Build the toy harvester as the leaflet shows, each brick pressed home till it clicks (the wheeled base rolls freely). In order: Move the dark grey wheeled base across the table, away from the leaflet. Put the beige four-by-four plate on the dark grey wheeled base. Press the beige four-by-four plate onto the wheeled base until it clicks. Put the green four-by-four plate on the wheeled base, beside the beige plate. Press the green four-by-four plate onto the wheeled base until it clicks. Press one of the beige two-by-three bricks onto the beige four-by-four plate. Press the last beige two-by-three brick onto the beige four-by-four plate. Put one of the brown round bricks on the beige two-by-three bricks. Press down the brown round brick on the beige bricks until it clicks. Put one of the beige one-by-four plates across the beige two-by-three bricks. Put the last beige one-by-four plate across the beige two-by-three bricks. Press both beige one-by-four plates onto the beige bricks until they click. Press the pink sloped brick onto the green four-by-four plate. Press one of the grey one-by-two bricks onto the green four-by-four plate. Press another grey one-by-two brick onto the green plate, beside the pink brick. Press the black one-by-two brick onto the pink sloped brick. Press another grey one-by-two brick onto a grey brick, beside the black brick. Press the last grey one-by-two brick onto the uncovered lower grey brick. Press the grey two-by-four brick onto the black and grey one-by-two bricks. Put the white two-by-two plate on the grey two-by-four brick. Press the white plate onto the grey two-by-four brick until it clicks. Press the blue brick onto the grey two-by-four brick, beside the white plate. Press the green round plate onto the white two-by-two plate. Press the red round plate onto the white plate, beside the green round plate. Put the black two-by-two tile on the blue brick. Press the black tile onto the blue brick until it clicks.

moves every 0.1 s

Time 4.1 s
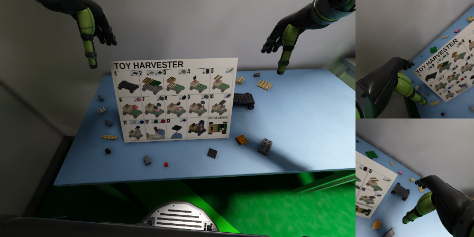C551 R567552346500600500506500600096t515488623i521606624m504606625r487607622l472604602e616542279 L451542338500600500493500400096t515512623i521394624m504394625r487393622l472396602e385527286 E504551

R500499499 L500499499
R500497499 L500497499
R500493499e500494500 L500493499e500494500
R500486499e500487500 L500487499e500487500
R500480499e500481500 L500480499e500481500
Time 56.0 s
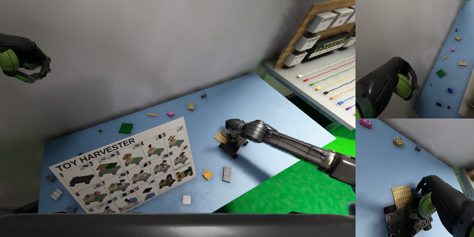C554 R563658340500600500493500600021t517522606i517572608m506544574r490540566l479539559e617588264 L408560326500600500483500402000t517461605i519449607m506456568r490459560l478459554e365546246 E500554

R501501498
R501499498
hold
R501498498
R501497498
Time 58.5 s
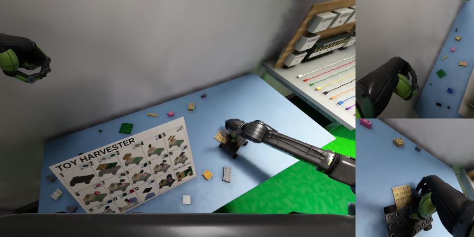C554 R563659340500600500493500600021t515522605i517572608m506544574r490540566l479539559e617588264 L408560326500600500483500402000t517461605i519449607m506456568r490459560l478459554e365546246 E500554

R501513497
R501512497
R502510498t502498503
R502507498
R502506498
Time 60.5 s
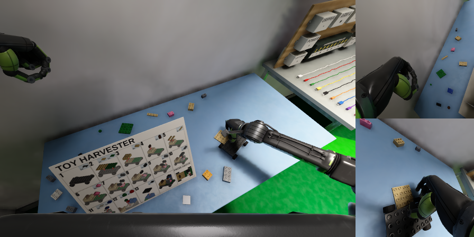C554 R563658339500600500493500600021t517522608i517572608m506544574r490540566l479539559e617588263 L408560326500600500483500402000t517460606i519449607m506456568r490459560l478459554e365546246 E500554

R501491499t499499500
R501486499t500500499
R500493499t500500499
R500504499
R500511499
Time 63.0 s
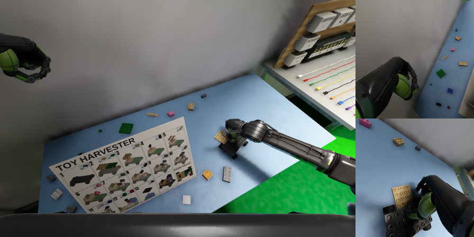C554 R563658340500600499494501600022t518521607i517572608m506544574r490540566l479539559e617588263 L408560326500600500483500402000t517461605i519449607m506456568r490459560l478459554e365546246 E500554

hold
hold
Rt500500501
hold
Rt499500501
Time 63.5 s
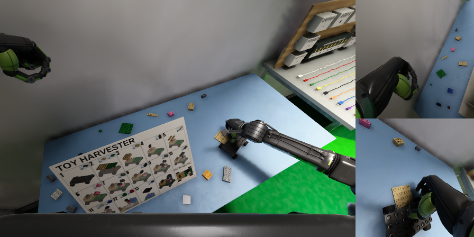C554 R563658340500600500494500600021t518521607i517572608m506544574r490540566l479539559e617588263 L408560326500600500483500402000t517461605i519449607m506456568r490459560l478459554e365546246 E500554

R501503498t499505500i500495500
R501502498
R501500498t500504500i500495500
R501498499501500500500t501502500i501495500
R501495499t501502500i501495500 Lt501498499
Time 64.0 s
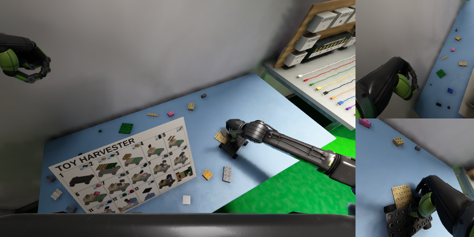C554 R563658339500600500494500600014t517526607i517567608m506544574r490540566l479539559e617588263 L408560326500600500483500402000t517461605i519449607m506456568r490459560l478459554e365546246 E500554

R500490499t500497500i501495500
R498487500500499500500i500495500
R494488501500496500500i500495500
R492492502500488500500i501495500 Lt500498500
R492498502500477500500t500504498i500497498
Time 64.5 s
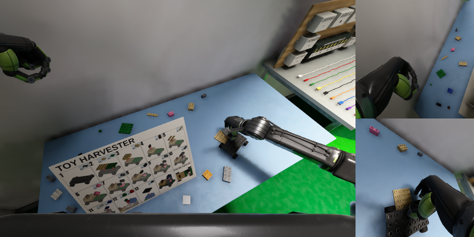C554 R560654340500600500481500598012t517523607i519558608m506544574r490540566l479539559e618586264 L408560326500600500483500402000t517460606i519449607m506456568r490459560l478459554e365546246 E500554

R494501501500469500500t501513495i502491494m500500498r500500498l500501498
R496502500500466501500t501505500i500498500m500500501r499500500l500500501
R496502501500466501500t501503501i500500502m500500501l500500501
R497501501500468501500t500501502r500500501e499483517
R497501501500470501500t500504501
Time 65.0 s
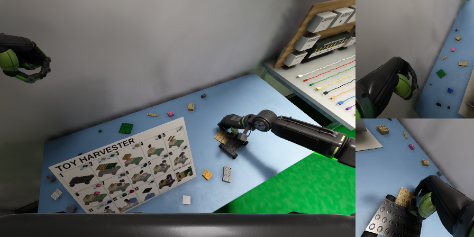C554 R558655341500600500429501570003t518532606i519556608m506544574r490540566l478539560e619578269 L408560326500600500483500402000t517460606i519449607m506456568r490459560l478459554e365546246 E500554

R497501501500470500500t500505500
R496502500500468500500t500505500
R496502500500467501500t500506496i501494496m500500499r500500499l501500499
R495502500500466501500t501512492i502487492m500500497r500500497l501500497
R495502500500468501500t500500499i500498499m500500499r499500500l501500500 Lt501499499
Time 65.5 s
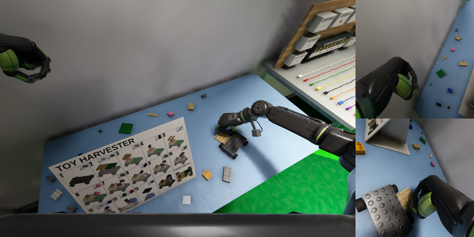C554 R555657341500600500402500518000t518540604i520551605m506544573r490540564l479539558e613581277 L408560325500600500483500402000t517460606i519449607m506456568r490459560l478459554e365546246 E500554

R495503500500472501500t500498503i499505503m500500501r500500501l500500501
R496507500500481500500
R496509500501491500500
R498506500501497500500
hold
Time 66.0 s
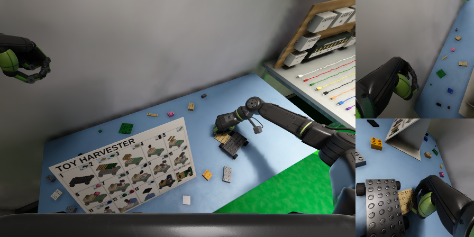C554 R553660342500600500400500494000t518538607i519556608m506544574r490540566l479539560e606585283 L408560325500600500483500402000t517460606i519449607m506456568r490459560l478459554e365546245 E500554

hold
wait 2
R500502499
R500506500499499499500
R501508500
R501508500
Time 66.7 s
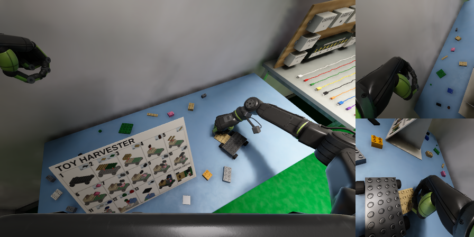C554 R553662342501600500400501493000t518538607i519556608m506544574r490540566l479539560e604586284 L408560325500600500483500402000t517460606i519449607m506456568r490459560l478459554e365546246 E500554

R501506499
R500504499
R500503499
hold
Rt499500500i499501501
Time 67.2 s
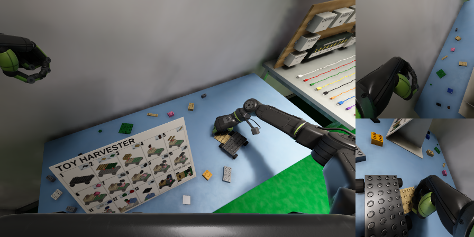C554 R554664342500600500400500493000t518538606i519555607m506544574r490540566l479539560e604587284 L408560325500600500483500402000t517460606i519449607m506456568r490459560l478459554e365546246 E500554

hold
hold
R501501499
Ri499502502
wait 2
R500501500
R499501501
R496500503i499503502
R494500505i499503503
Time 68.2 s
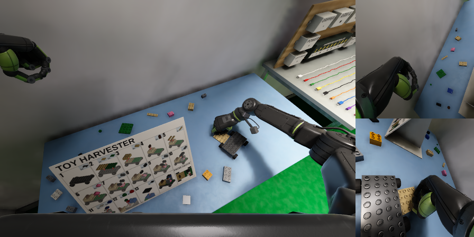C554 R552664343500600500400500493000t517538606i519556608m506544574r490540566l479539560e603587285 L408560326500600500483500402000t517460606i519449607m506456568r490459560l478459554e365546246 E500554

R493500506
R492501507
R491501507i499503502
R491500507
R493500506
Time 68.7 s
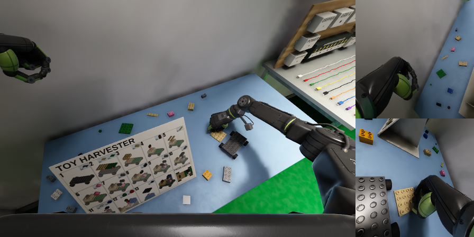C554 R548664347500600499400500493000t517538606i518556608m506544574r490540566l479539560e598588289 L408560325500600500483500402000t517460606i519449607m506456568r490459560l478459554e365546246 E500554

R495500504
R497500502
hold
Ri500499499
hold
Rt501500500
R502496499t500487500i499511499
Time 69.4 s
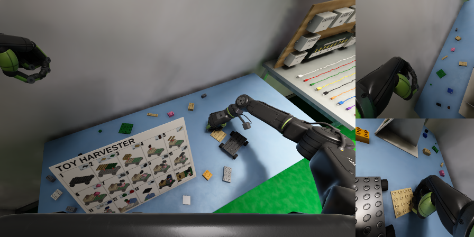C554 R547664348501600500400501493000t517538606i518557609m506544574r490540566l479539560e597588290 L408560325500600500483500402000t517460606i519449607m506456568r490459560l478459554e365546245 E500554

R503489499t500483499i499515499
R507483501500501500500t499485500
R513481501500503500500t499493500i499506500
R514487501500503500500
R509499500
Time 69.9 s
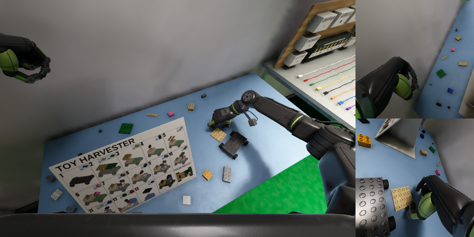C554 R551658349501600500400501496021t516521606i517572608m506544574r490540566l479539560e601585288 L408560325500600500483500402000t517460606i519449607m506456568r490459560l478459554e365546245 E500554

R504506500
hold
hold
hold
hold
hold
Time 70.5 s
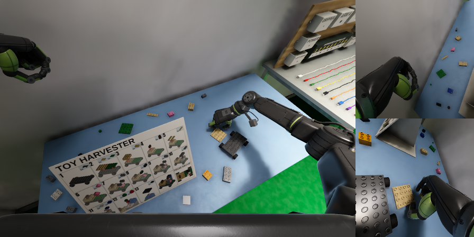C554 R552659349501600499400501496021t516521606i517572608m506544574r490540566l479539560e600586288 L408560325500600500483500402000t517460606i519449607m506456568r490459560l478459554e365546245 E500554

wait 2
R500500499
R500502499501500501500
R501506498
R501510498
R500511499
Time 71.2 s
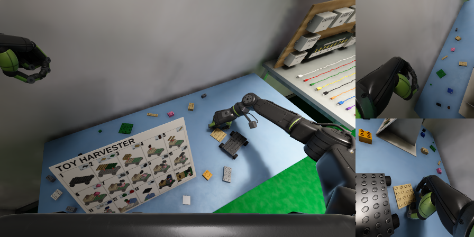C554 R552662349500600500400500497021t516521606i517572608m506544574r490540566l479539560e600587288 L408560325500600500483500402000t517460606i519449607m506456568r490459560l478459554e365546245 E500554

R500509500
R501507499
R501505499
R500503499
R501502498500500500500
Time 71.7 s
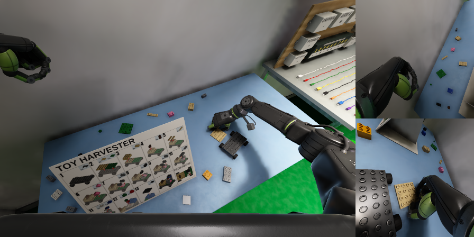C554 R552665349500600500400500497021t516521606i517571607m506544574r490540566l479539560e598589288 L408560325500600500483500402000t517460606i519449607m506456568r490459560l478459554e365546246 E500554

hold
hold
Ri499502501
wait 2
R501499499t501505500i501496501
R501498499
R501498499
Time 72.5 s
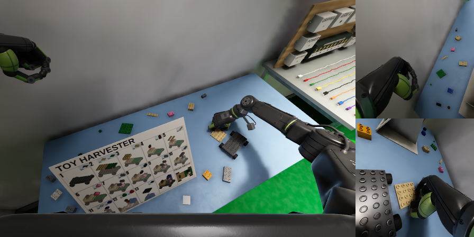C554 R552665349500600500400500497016t517525606i518568608m506544574r490540566l479539560e598589288 L408560325500600500483500402000t517460606i519449607m506456568r490459560l478459554e365546245 E500554

Rt500498500i500495500
Rt500499499i500498499
Rt500502499i500496498m500500498r500500498l500500499
Rt500504499i500498499m500500497r500500497l500500498
Rt500506499i500497499m500500497l501500497
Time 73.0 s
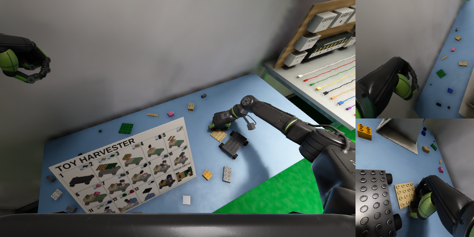C554 R552665349500600500400500497015t517525606i517567607m506544572r490540564l479539558e598589288 L408560325500600500483500402000t517460606i519449607m506456568r490459560l478459554e365546245 E500554

Ri501495498m500500497r500500497
Rt500506498i501494498m500500497r500500497l501501497
Rt500507498i501493498m500500497
Rt500507497i501492497m500500497r500501498
Rt500508497m500500497r500501498l500501498
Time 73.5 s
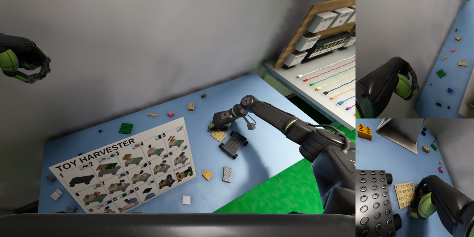C554 R552665349500600500400500497015t517525607i517567608m506544568r490540560l479540555e598589288 L408560325500600500483500402000t517460606i519449607m506456568r490459560l478459554e365546246 E500554

Ri502491497m500500497r500501498
R501499499t501509496i502490496m500500497r499501498l500501498
R501496499
R501491499t500510496m500501498r499501498l500501498
R500483499
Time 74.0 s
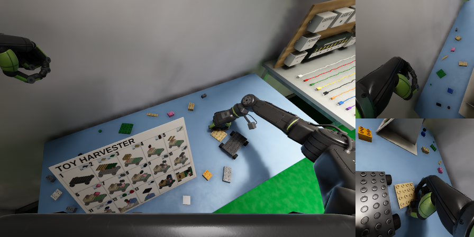C554 R552663349500600500400500496015t517525607i518567608m506544564r490542557l478541552e599588287 L408560325500600500483500402000t517460606i519449607m506456568r490459560l478459554e365546245 E500554

R500478499
R501476499r500501499l500500499
R501477499
R501482500
R500488500
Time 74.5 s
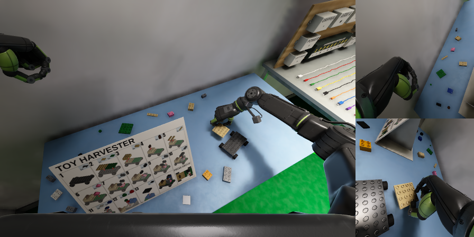C554 R552652349500600500400500497015t517525607i518567608m506545563r490543556l478542551e603584287 L408560325500600500483500402000t517460606i519449607m506456568r490459560l478459554e365546245 E500554

hold
hold
R501499499
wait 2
R503492494
R506486487500501500500
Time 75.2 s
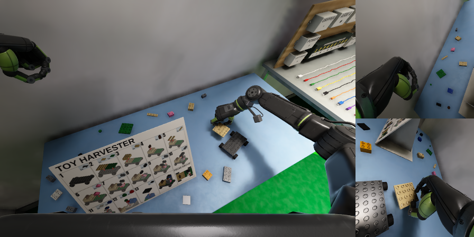C554 R552650348500600500400500496015t517525607i518567608m506545563r490543556l478542551e605583286 L408560325500600500483500402000t517460606i519449607m506456568r490459560l478459554e365546245 E500554

R513489474499502500500
R519497462498504501500e529490471
R520503459498504501500
R517507463498503500500
R511510476499502500500
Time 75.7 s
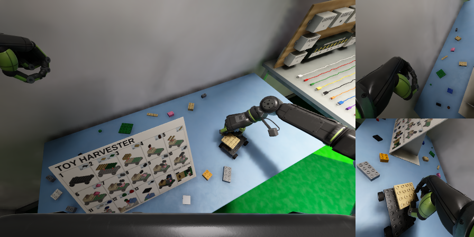C554 R560649332500600498400500502015t517525607i518567608m506545563r490543556l478542551e618578272 L408560325500600500483500402000t517460606i519449607m506456568r490459560l478459554e365546246 E500554

R506511488
R502507495
R501502498
hold
hold
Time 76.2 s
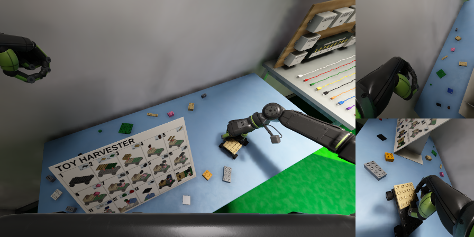C554 R562653328499600498400500503015t517525607i518567608m506545563r490543556l478542551e619579269 L408560325500600500483500402000t517460606i519449607m506456568r490459560l478459554e365546246 E500554

hold
hold
hold
R500500500
R500500501500500501500
R500502500
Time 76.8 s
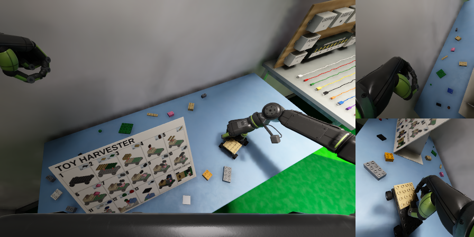C554 R562653328499600497400499503015t517525607i518567608m506545563r490543556l478542551e619579270 L408560325500600500483500402000t517460606i519449607m506456568r490459560l478459554e365546246 E500554

R500506499
R500506499
R501504499
hold
R500501499
